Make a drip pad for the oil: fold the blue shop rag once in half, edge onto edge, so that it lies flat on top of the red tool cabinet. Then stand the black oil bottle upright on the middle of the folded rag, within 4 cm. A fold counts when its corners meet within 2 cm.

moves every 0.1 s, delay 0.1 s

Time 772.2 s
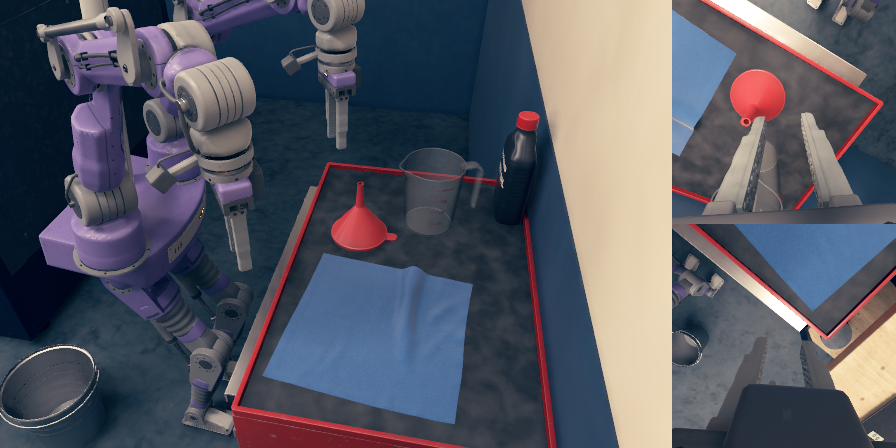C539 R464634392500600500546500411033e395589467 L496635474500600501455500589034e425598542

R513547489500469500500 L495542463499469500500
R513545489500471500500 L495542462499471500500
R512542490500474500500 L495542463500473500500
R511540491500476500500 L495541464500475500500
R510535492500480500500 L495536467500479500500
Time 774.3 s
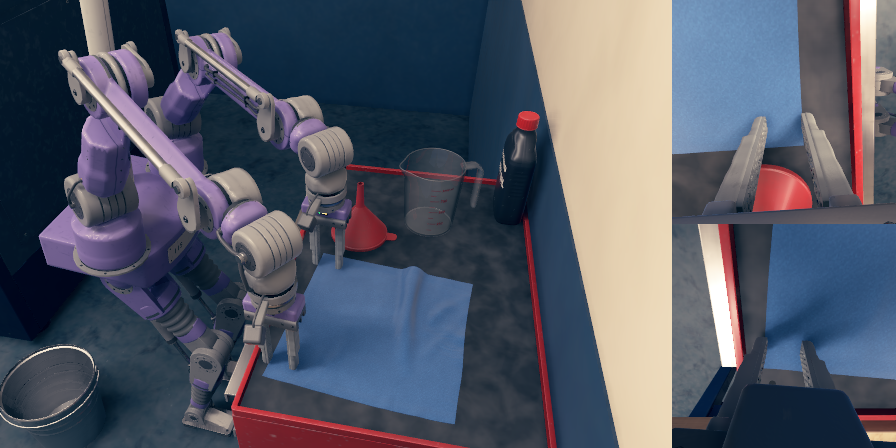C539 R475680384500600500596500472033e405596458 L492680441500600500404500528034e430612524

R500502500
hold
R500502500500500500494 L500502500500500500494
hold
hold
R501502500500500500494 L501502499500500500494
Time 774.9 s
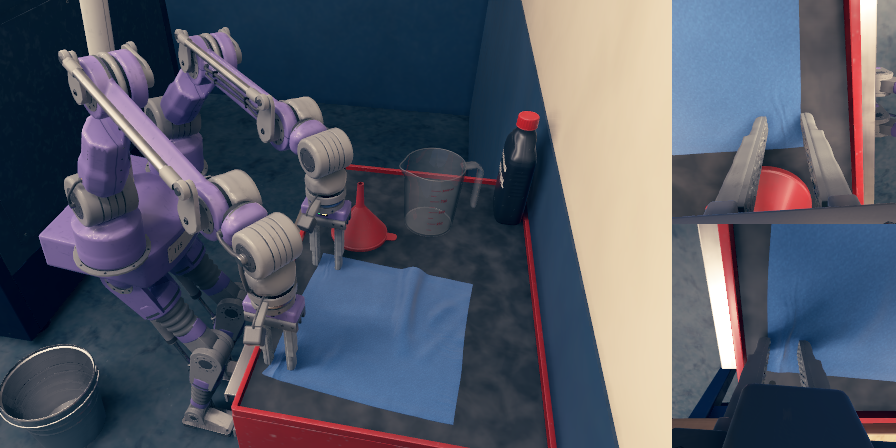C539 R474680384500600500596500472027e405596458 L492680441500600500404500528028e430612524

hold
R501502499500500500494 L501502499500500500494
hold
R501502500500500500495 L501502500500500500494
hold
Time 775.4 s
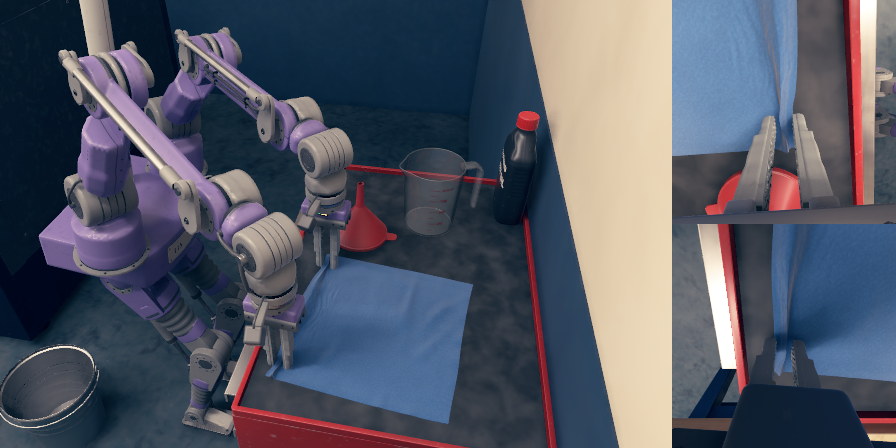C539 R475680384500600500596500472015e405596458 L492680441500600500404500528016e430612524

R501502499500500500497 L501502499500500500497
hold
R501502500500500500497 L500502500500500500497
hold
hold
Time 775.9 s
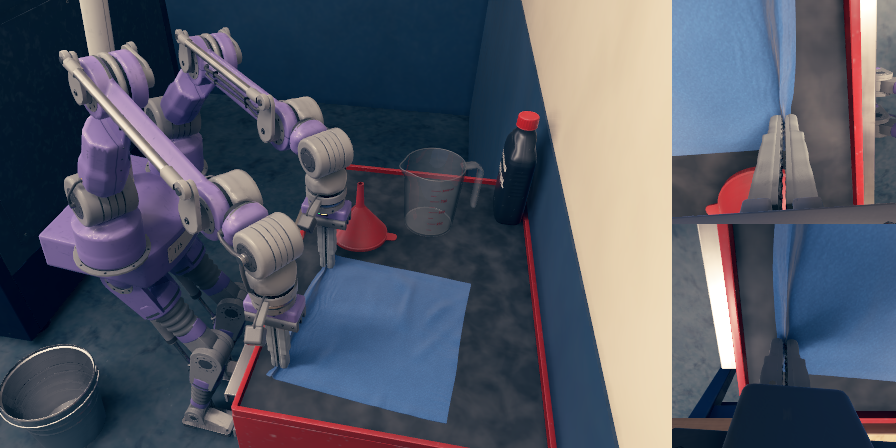C539 R475680384500600500596500472002e405596458 L492680441500600500404500528002e430612524

hold
hold
R499495500500500499504 L500495500
R498487500 L498488500
R495477501 L495478501
R493471502 L493471502
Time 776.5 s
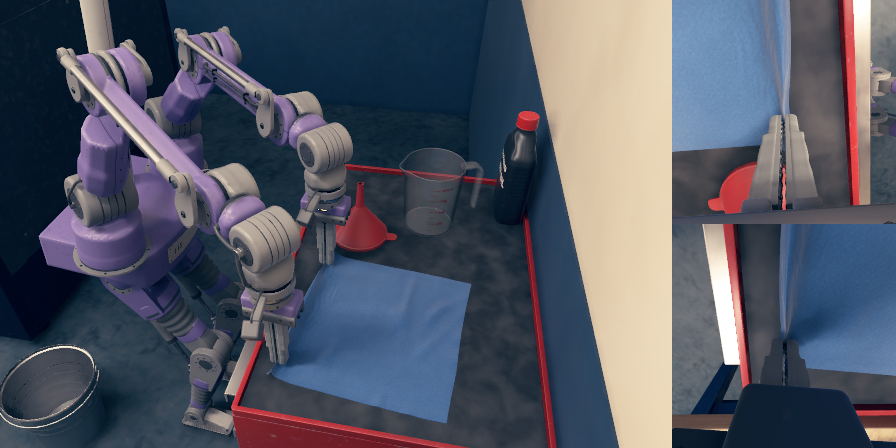C539 R474677384500600500596500472002e404595459 L491677441500600500404500528002e429611524

R490468503 L490468503
R488467504 L488467504
R484467505 L484467505
R481467506 L481467506
R481469506 L481469506
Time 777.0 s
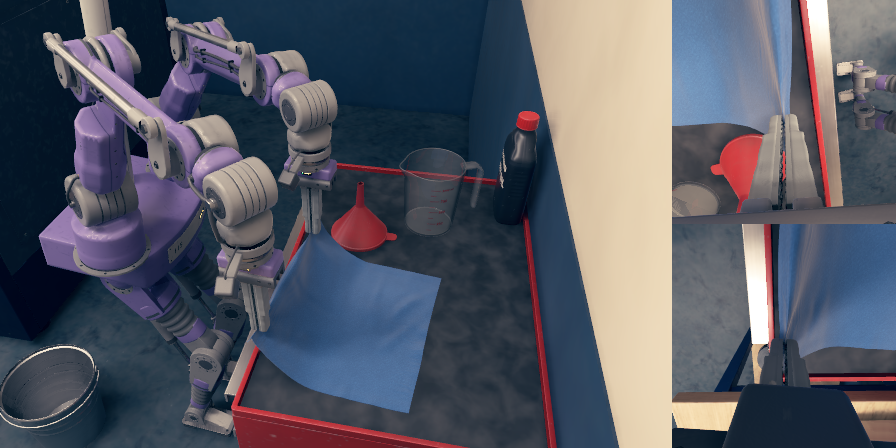C539 R467658386501600500596499472002e398591464 L484659443500600500404500528002e426607527

R483473506 L483473505
R488481504 L488480504
R492488502 L492487502
R496494501 L496494501
hold
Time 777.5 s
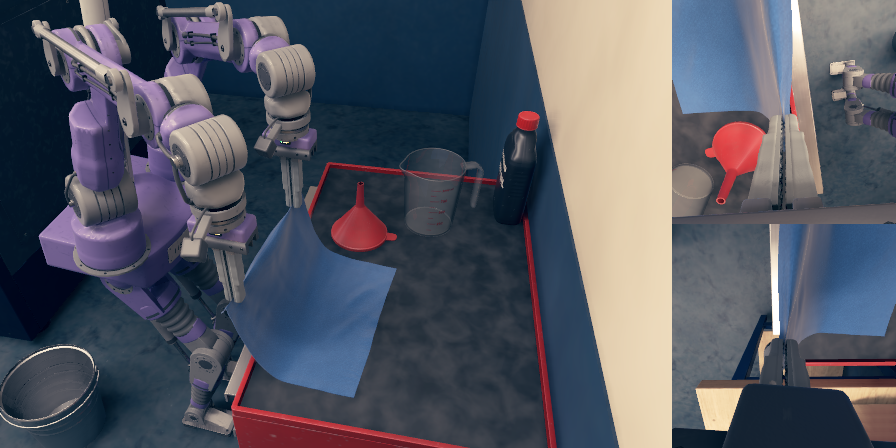C539 R460647389501600500596499472002e393589468 L477647445500600500404500528002e422603530

R500500500
hold
hold
R506504499 L506504498499500499500
R512508497 L512508497498500498500
R520514495500501501500 L519514495497501498500
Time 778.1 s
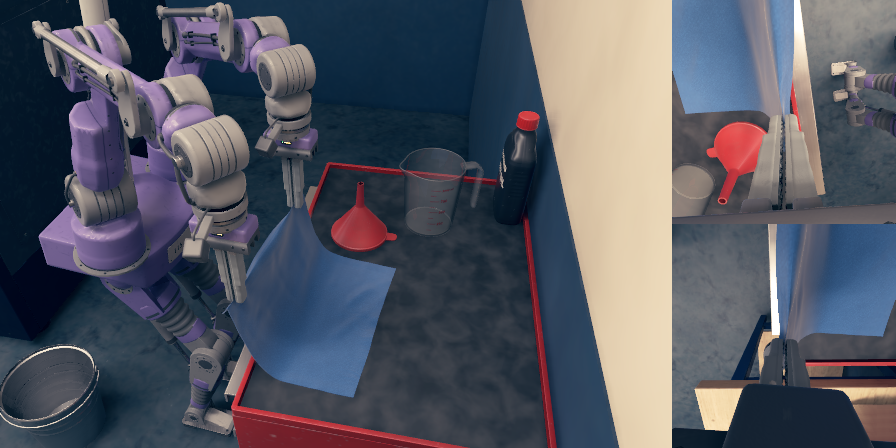C539 R461648388500600500596499472002e394589468 L479648445501600499404501528002e422603530

R526518493 L525518493495501497500
R530523492 L531523492495500497500
R532526491500500499500 L533526491495500496500
R534529490 L533528490495501496500
R533529490 L532528490495500497500
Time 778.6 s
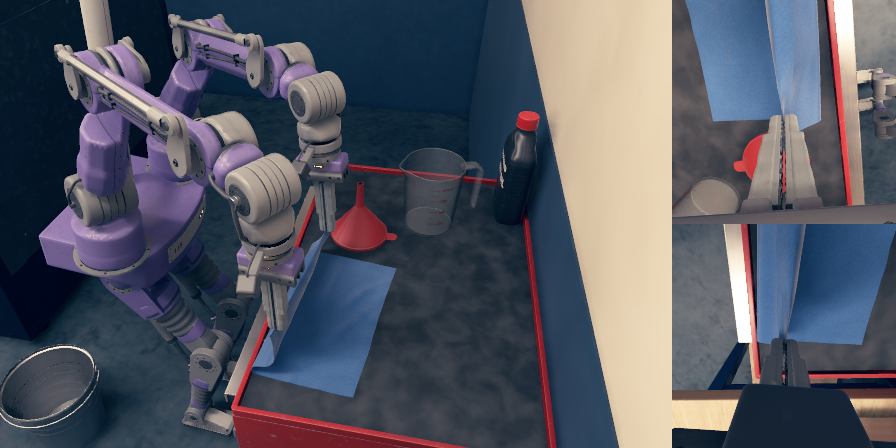C539 R477660384500600500596500471002e403594460 L494660441507599491405509529002e426606529

R531529490 L531528491495500497500
R528527491 L529527491496500497500
R524524492 L525524492496500499500
R520521493 L519520493497500500500
R515516495 L514515496497500499500
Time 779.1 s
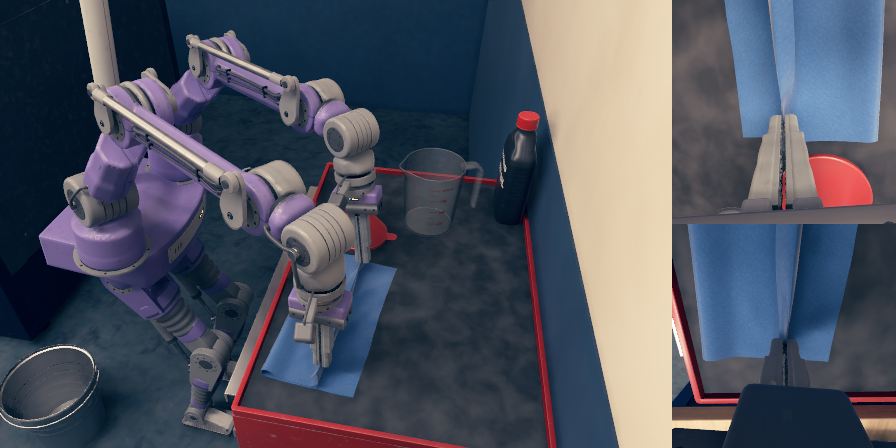C539 R493675379500600500596500471002e415605450 L510674436510598483405515528002e434614525

R510511497 L510511497
L504505499499500500500
R501501500
L500500500
hold
R500500500500501500516 L500500500500500500516
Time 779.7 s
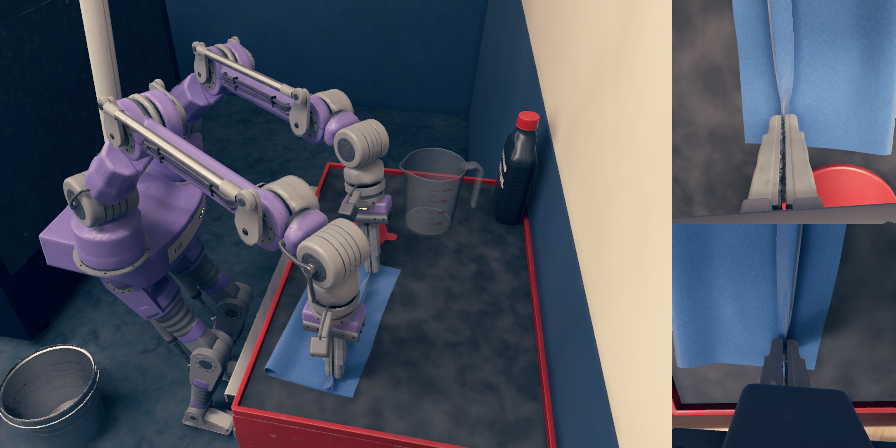C539 R496679378500600500596500471002e419609448 L513678435511597480405516528002e436617524

hold
hold
hold
hold
hold
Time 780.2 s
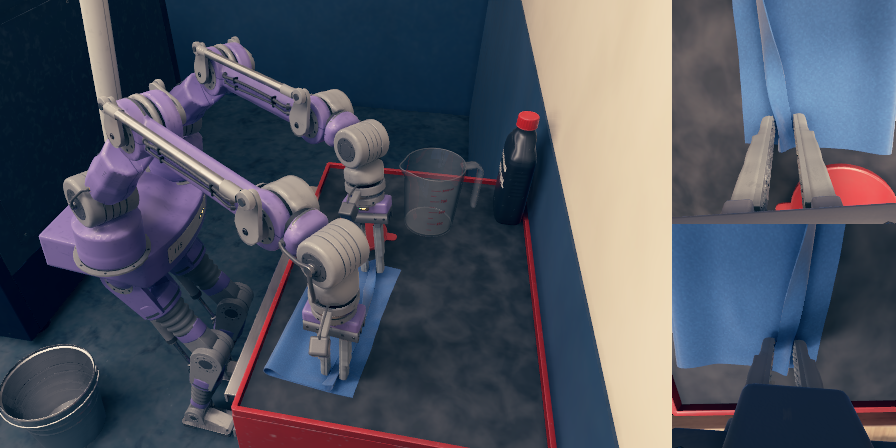C539 R496679378500600500595500470018e419609448 L513678435511597480405516528018e436617524

R501500500 L501500500
R505499498 L505498498499500500500
R510498497 L510496497497500500500
R517498495500500499500 L517496495495500498500
R521498493500500498500 L522496493495500494500
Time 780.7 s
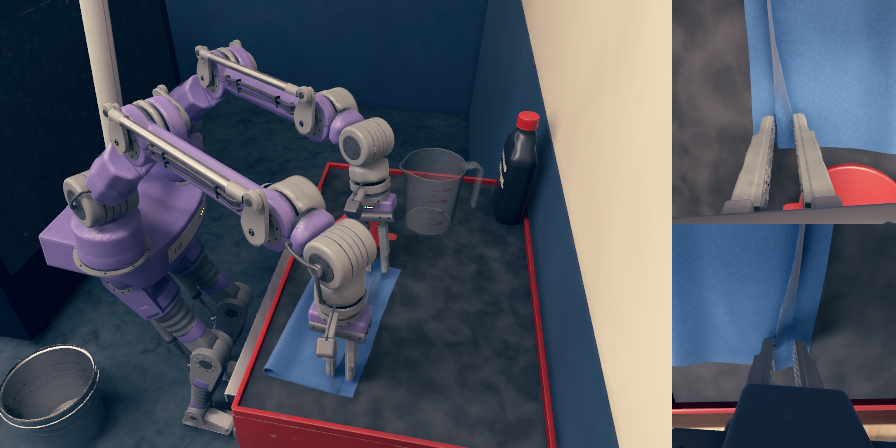C539 R499678377500600500595500470018e420611447 L517677434511597477405517527018e438619524

R520492493498500497500 L521491493495500492500
R517484494497500495500 L516483494495499492500
R511476497495500494500 L511475497496499493500
R505472499494500494500 L506472498496500493500
R503476499496500495500 L503477499497500495500
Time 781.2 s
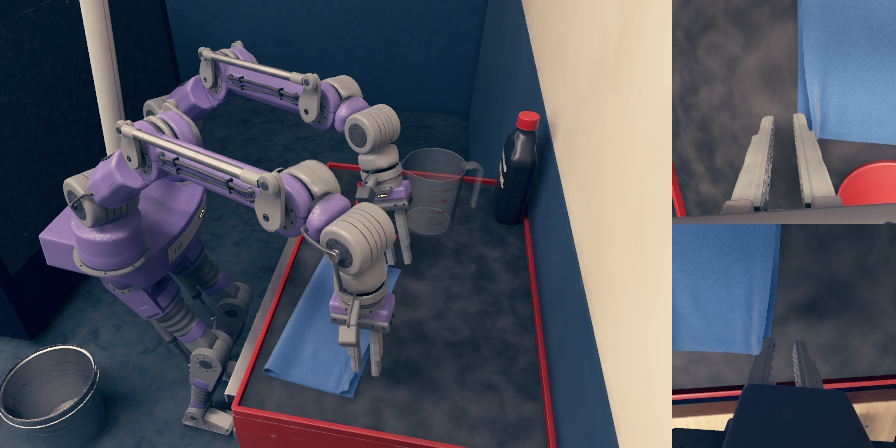C539 R508670375508599494595490471018e424616444 L526668431524592470408532524018e439620524

R502484499497500497500 L502484499498499497500
R502493499 L502492499
hold
R500500500 L500500500
hold
L499501500
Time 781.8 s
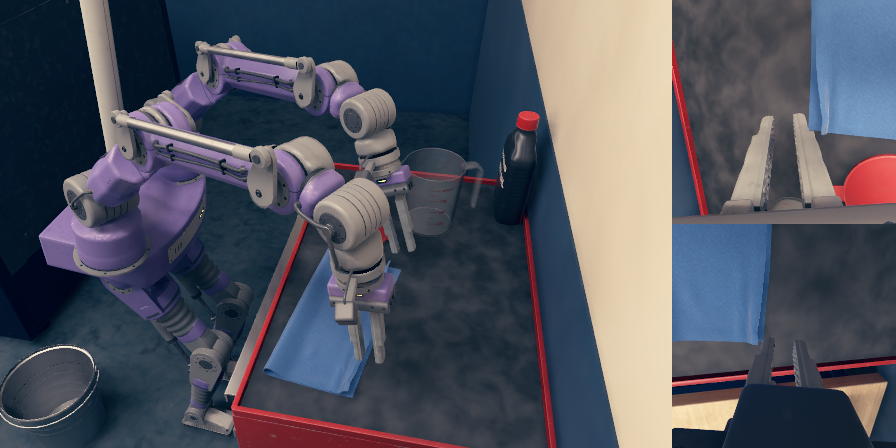C539 R509664375512599491595486471018e422613446 L526662431528590467409536523018e437617525

L493503503
L486506507
L477510512
L471514515
L476521512501500499500
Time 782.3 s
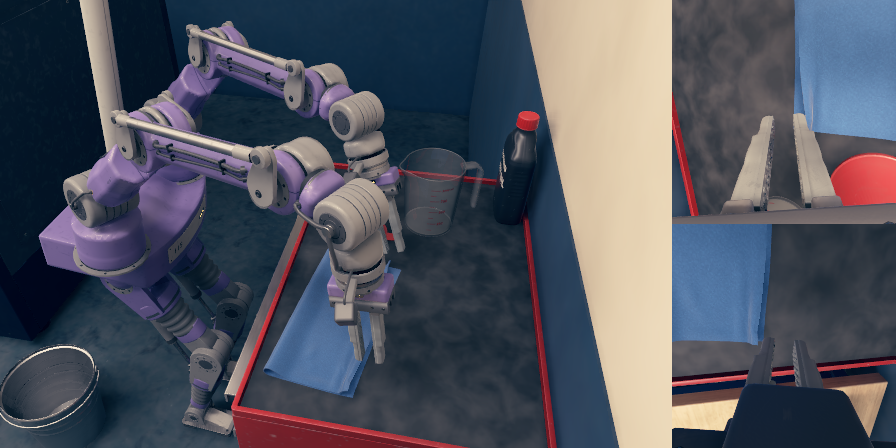C539 R509664374512599491595486471018e422613446 L520665434528590467410536523018e432609531

L487527507503500499500
L502523502503500500500
L515514498503499501500
L522507497503499500500
L524502497
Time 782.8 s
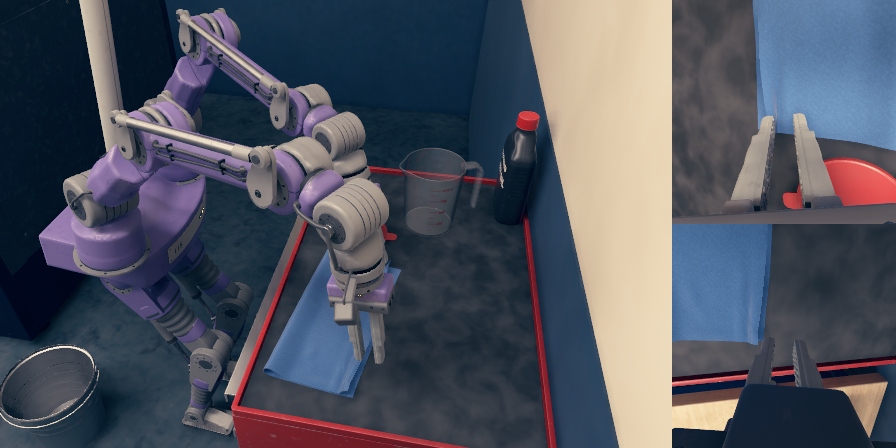C539 R509664374512599491595486471018e422613446 L517676437529591471410536524018e430606533

L525498497501500500500
L524495497502500499500
L516484497501500498500
L507471498500500497500
L503471499
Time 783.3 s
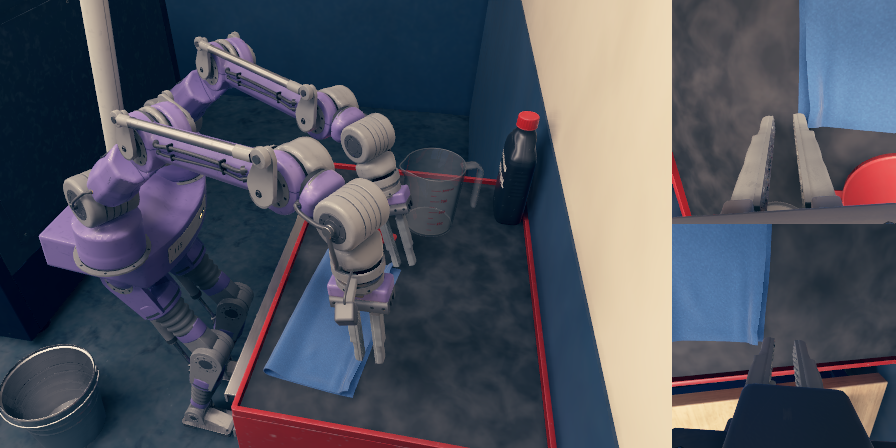C539 R509664374512599491595486471018e422613446 L529673436530592474410536525018e437616526

L502479499499499498500
L502489499
hold
hold
R500500503500500500512 L497494505500499501540
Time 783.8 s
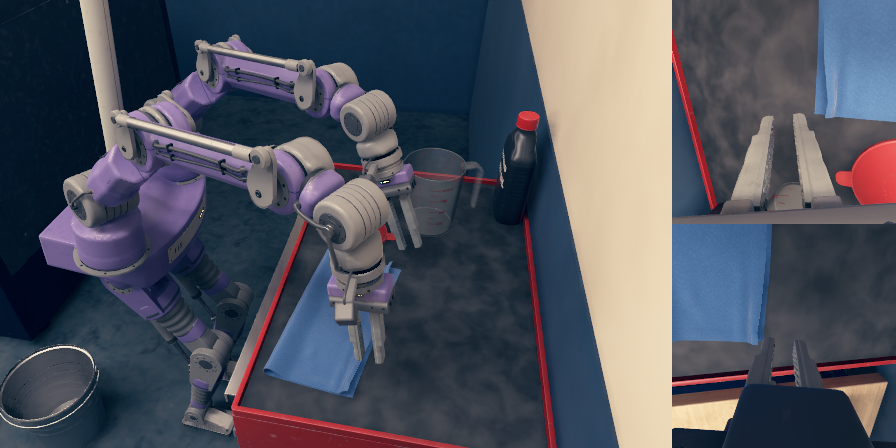C539 R509664374512599491595486471018e422613446 L530664435533591473411539523018e437617526

R501500506501500501500 L494486512500498502540
R502501511501500502500 L491477520500496503540
R503502515501500502500 L488469527500494504540
R503502519502500502500 L484464535501492505530
R503502522502500503500 L482464541501492506500
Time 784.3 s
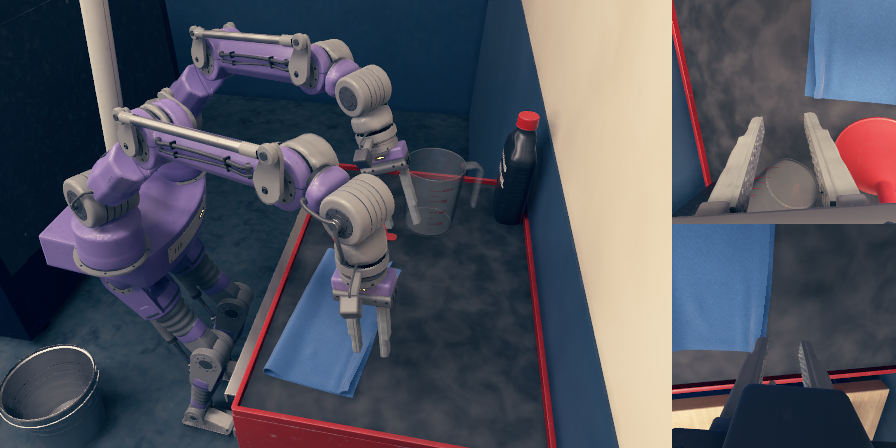C539 R510664379510599492595488471030e423612448 L526654443530592475408535518047e434610531

R504502524502500503500 L481467545501492506500
R505502525502500503500 L480470547502491506500
R505502527502500503500 L480475549502492506500
R505503528502500503500 L479481551503493506500
R505503529501500503500 L479486553503492506500
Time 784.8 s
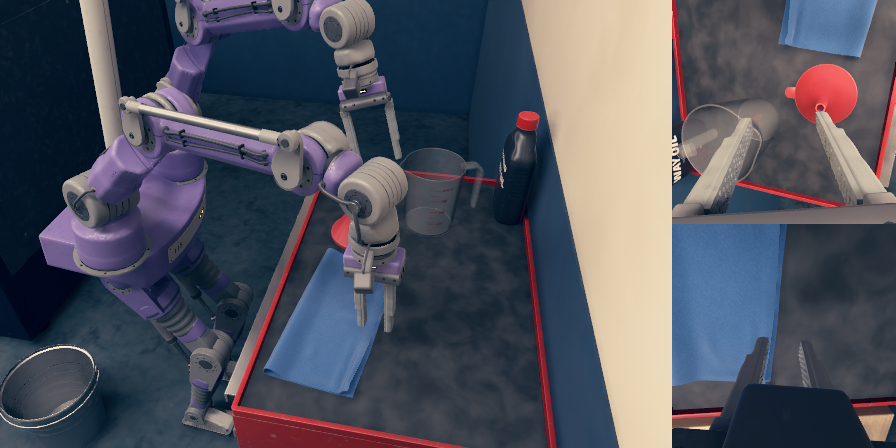C539 R512665392505600496595494471030e423610453 L515636468523595482403524504062e424597546

R505503529501500503500 L479491554503493506500
R506503530502500502500 L480497554503494506500
R506503529502500502500 L480501554503494506500
R506503529 L480505554503494505500
R506502529501500502500 L481509553504495505500
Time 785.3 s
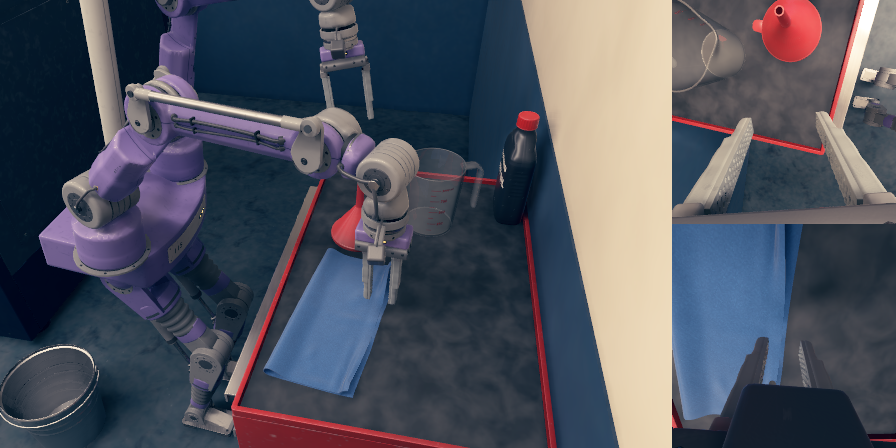C539 R515667409500600498596500471030e424607459 L503632498514598489401514492062e409587562

R505502529 L482513552504495505500
R506503528501500501500 L483515551503495505500
R506503528501500501500 L482515551503496505500
R505503528501500502500 L482515551504496505500
R505503525 L483514547504496504500
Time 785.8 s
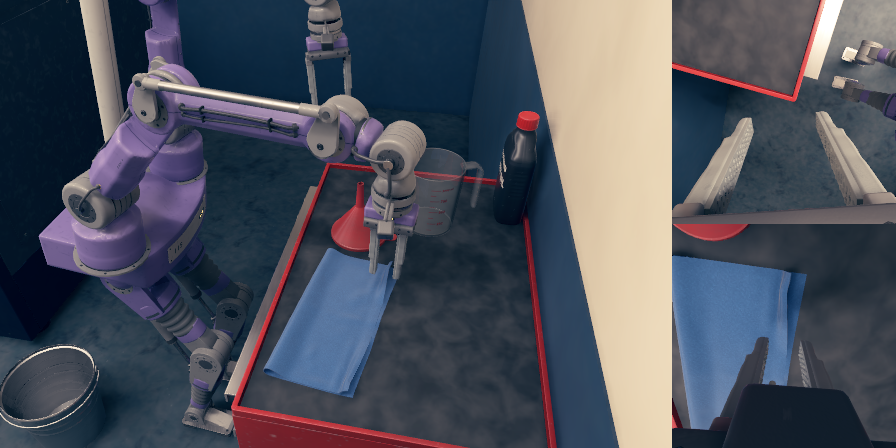C539 R518669425497600499596503471030e424605465 L492639527506600495402505483062e394584571

R505502522501500501500 L486513541503497504500
R503502517 L490509530502498503500
R502501511501500500500 L493506519502498502500
R501500505 L497503509
hold
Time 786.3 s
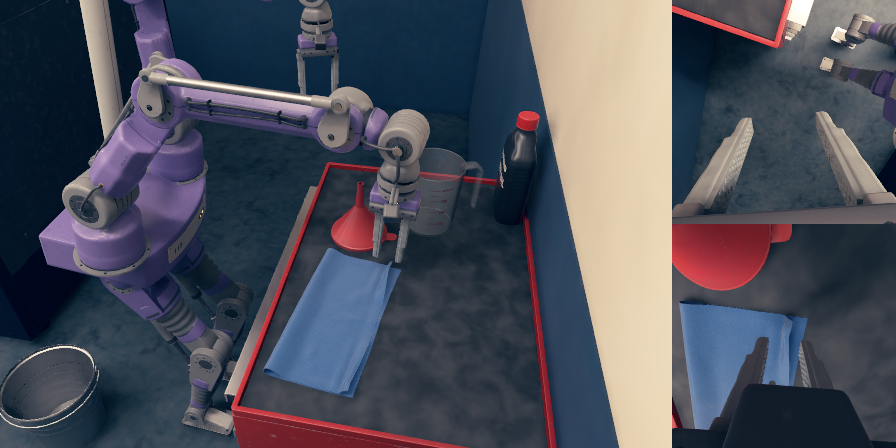C539 R520670436495600501595505471030e424605468 L485645547500600499403500478062e384584573

L500500500
hold
R500502500
R500509500
R500516500
R500519500
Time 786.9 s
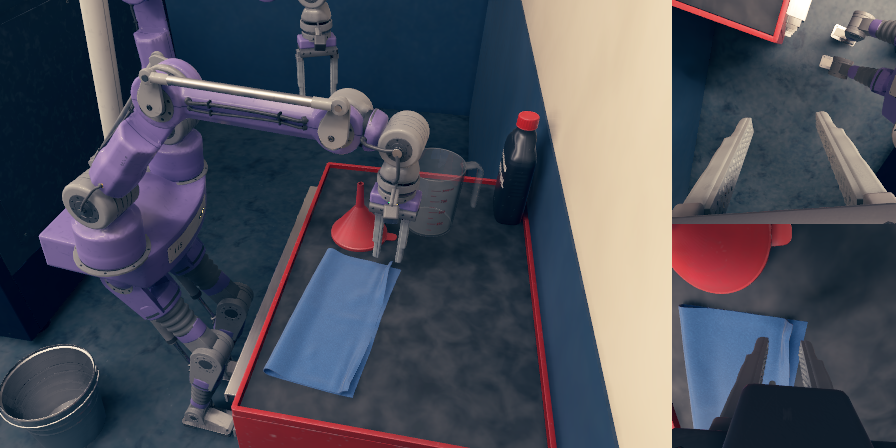C539 R520671436495600501595505471030e424604468 L485646547500600500403500477062e384584573

R500518500
R500511500
hold
hold
hold
R500500500500500501494
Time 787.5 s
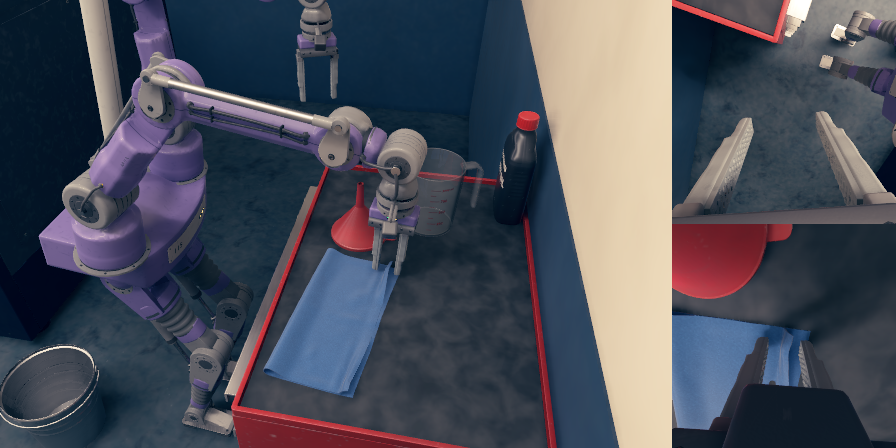C539 R520679436495600501595505471030e424605468 L485646547500600500403500477062e384584573

hold
R501500500500500500500
hold
R500500500500500500494
hold
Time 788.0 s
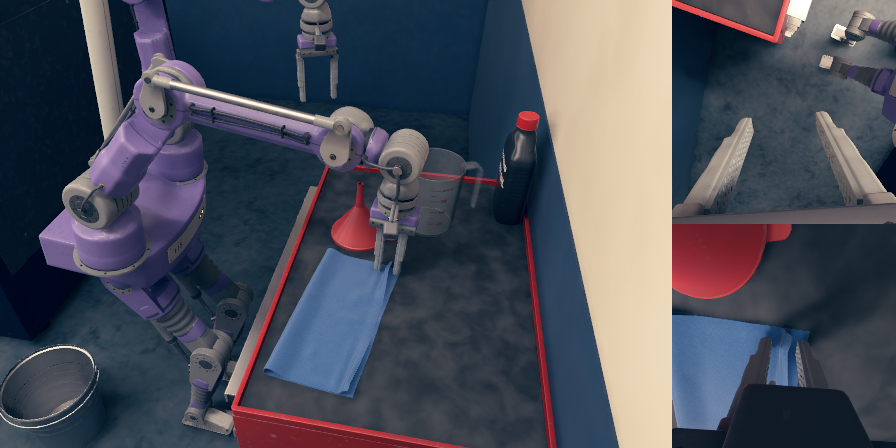C539 R520679436495600501595505471019e425605468 L485646547500600500403500477062e384584573

R500500500500500500494
hold
R500500500500500500496
hold
R500500500500500500497
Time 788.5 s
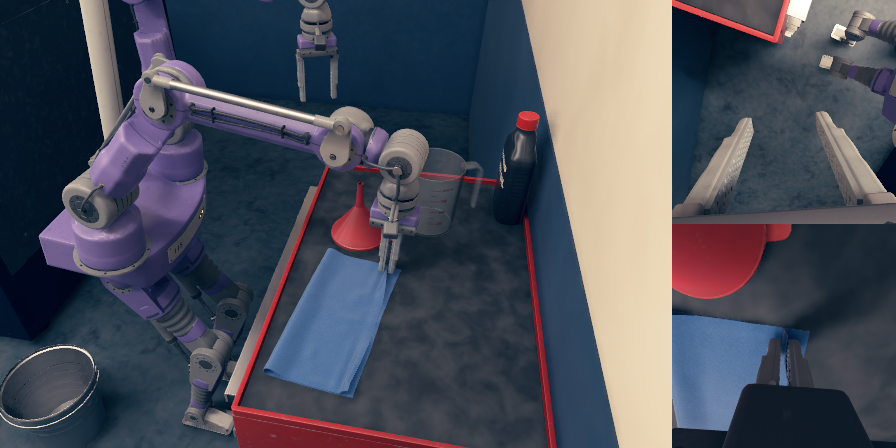C539 R520679436495600501595505471006e425605468 L485646547500600500403500477062e384584573

hold
hold
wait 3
R503498498
R507496497
R509499497
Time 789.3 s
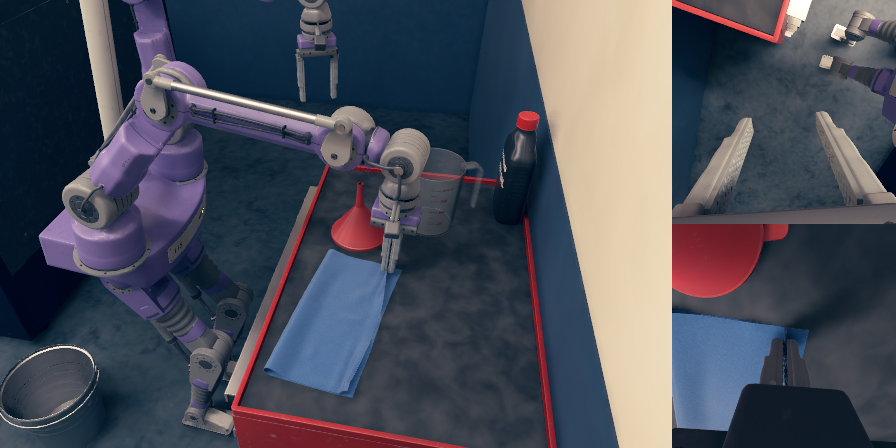C539 R521678435495600501595505471002e425606468 L485646547500600500403500477062e384584573

R508502498
R505502499
hold
hold
R500500500500500500510
hold
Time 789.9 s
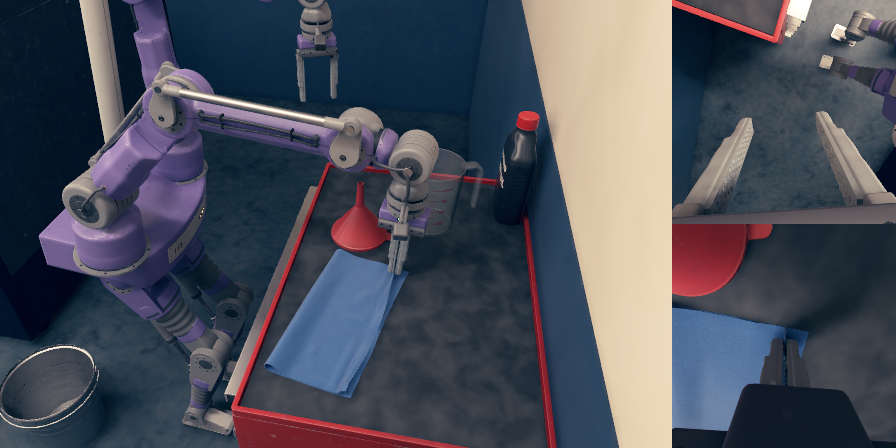C539 R524678435495600501595505471002e428609467 L485646547500600500403500477062e384584573

hold
hold
R500498500
R500489500
R499481500500500499500
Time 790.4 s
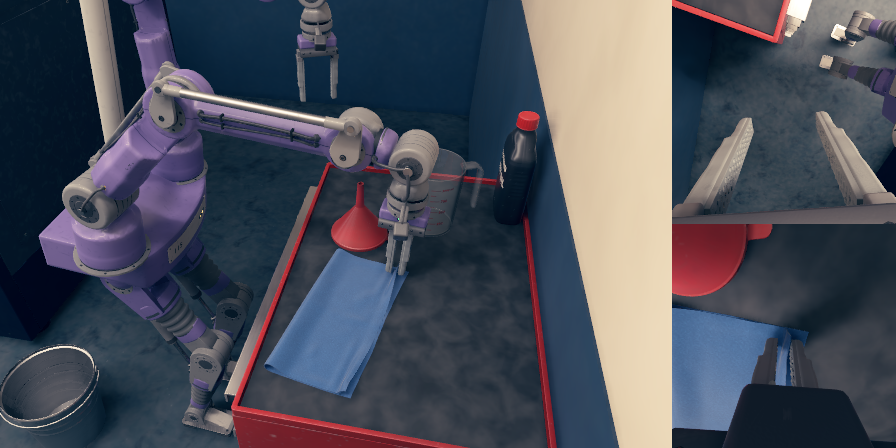C539 R524678435495600501595505471012e428609467 L485646547500600500403500477062e384584573

R493487501500500497500
R488499502499500495500
R493509500499500496500
R503514497
R508514497
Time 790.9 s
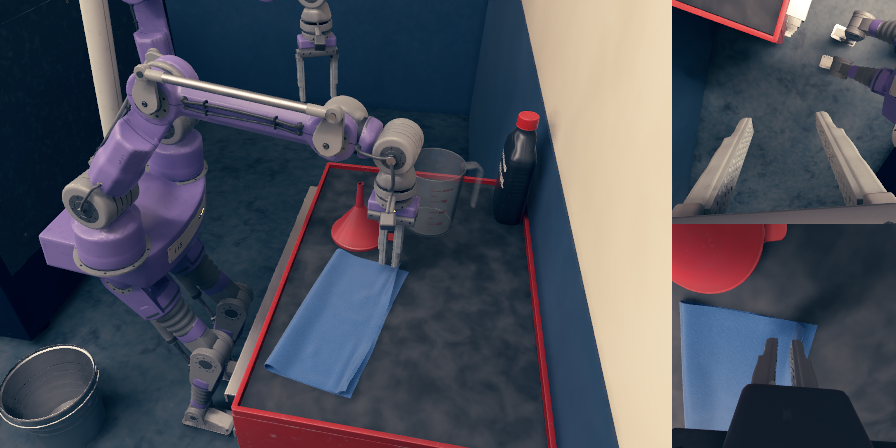C539 R521675435500600500596500471012e422603468 L484646548500600500403500477062e384584573

R507510498
R503506499
R501505500
R500503500
hold
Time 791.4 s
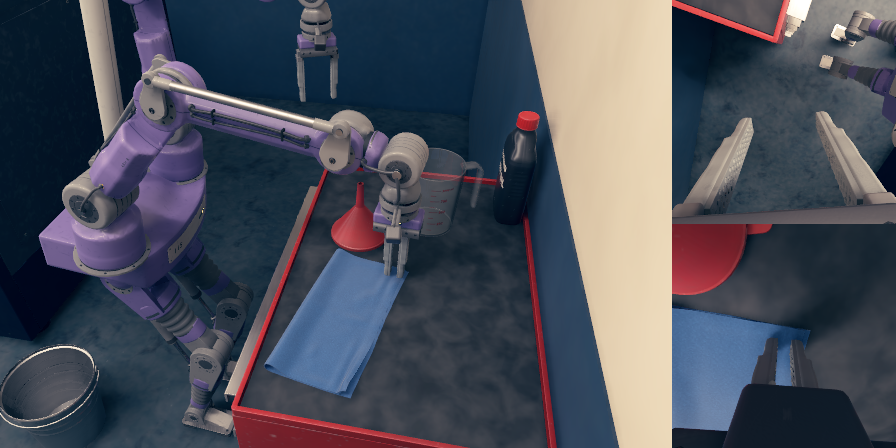C539 R523680434500600500596500471012e425606467 L485646547500600500403500477062e384584573

hold
hold
R500502500
R500503500
hold
hold
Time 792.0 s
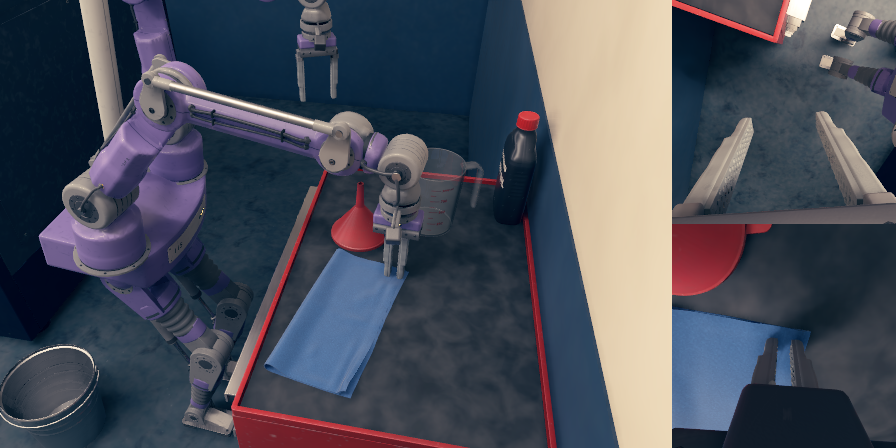C539 R523680434500600500596500471012e425606467 L485646547500600500403500477062e384584573

R500496500
R500487500
R500476500
R500471500
R500478500
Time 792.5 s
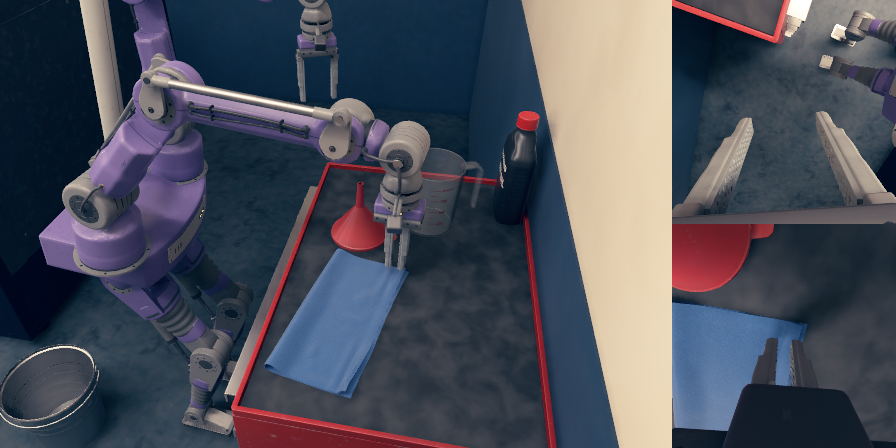C539 R523673434500600500596500471012e425605467 L485646547500600500403500477062e384584573

R500487500
hold
hold
R500500500
hold
R500499500500500500540
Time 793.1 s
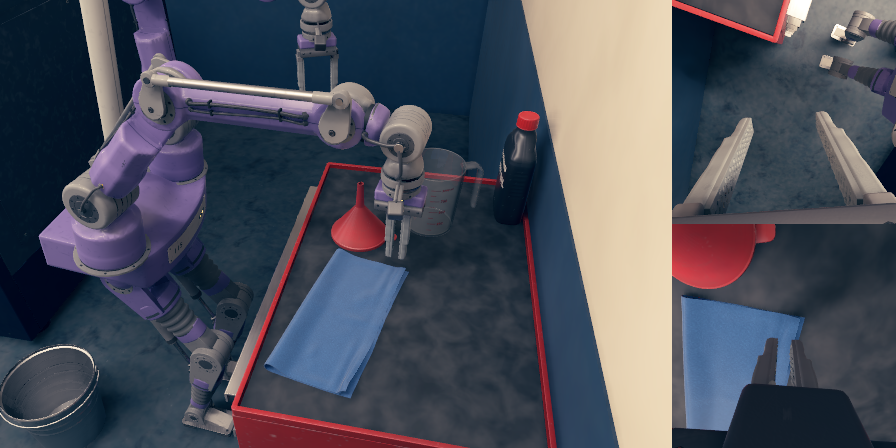C539 R523668434500600500596500471012e425605467 L485646547500600500403500477062e384584573

R502495501501502498540
R505490502502505495540
R507483504503509491536
R510476505505512487500
R514468507507515483500
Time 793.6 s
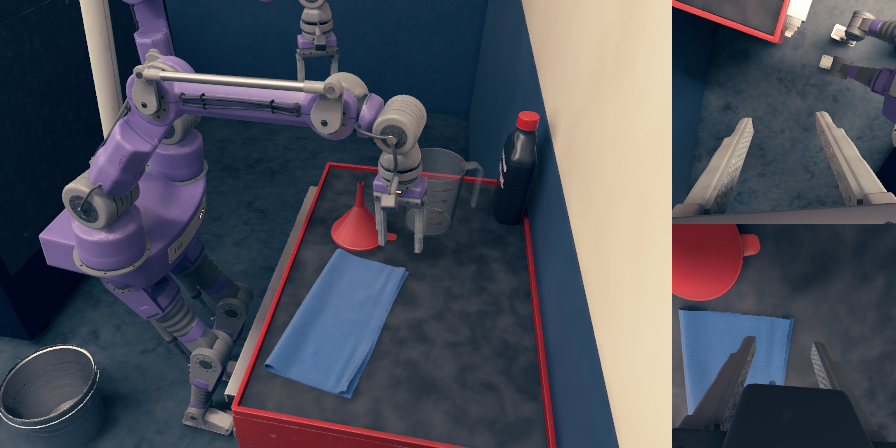C539 R526662436510599504592492461061e422603468 L485646547500600500403500477062e384584573

R518463510508518481500
R521460514509520479500
R524460518510521478500
R528461523512521479500
R531464527513521479500
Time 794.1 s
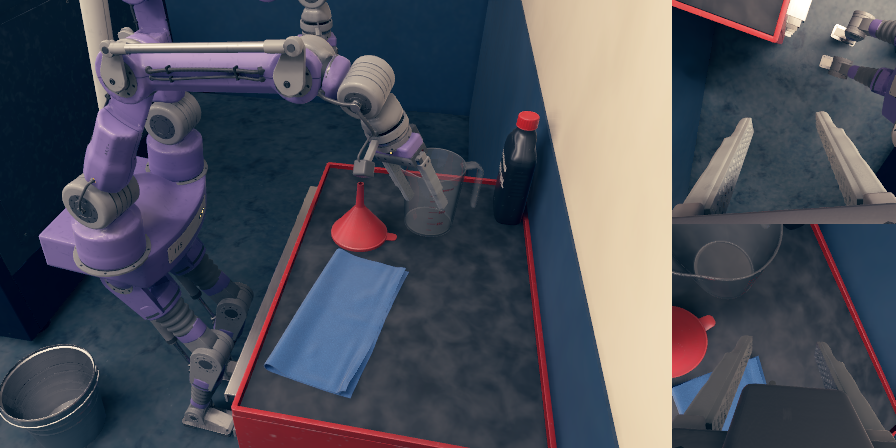C539 R537641443549587509564472428062e411595472 L485646547500600500403500477062e384584573

R534469532513520480500
R536473537514519481500
R537477540514518482500
R537482541514516484500
R537487542514513486500
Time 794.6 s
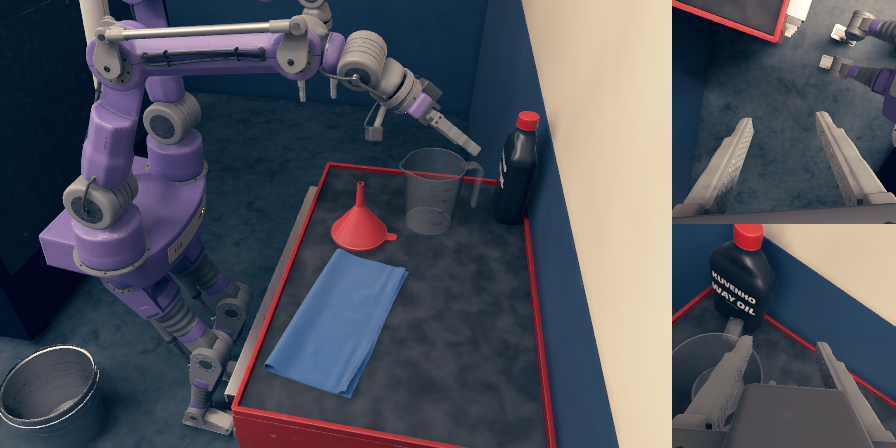C539 R556625463578562505523479405062e405592478 L485646547500600500403500477062e384584573

R535491542513511488500
R530494537511509490500
R524497530509507492500
R517498521507505495500
R511499514504503497500
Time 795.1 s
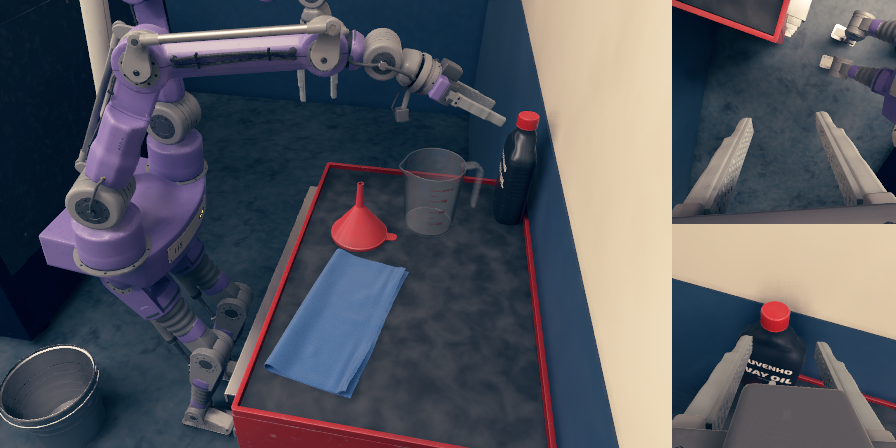C539 R573621483589546501503497400062e412595482 L485646547500600500403500477062e384584573

R505500507502502498500
hold
hold
hold
R507503499
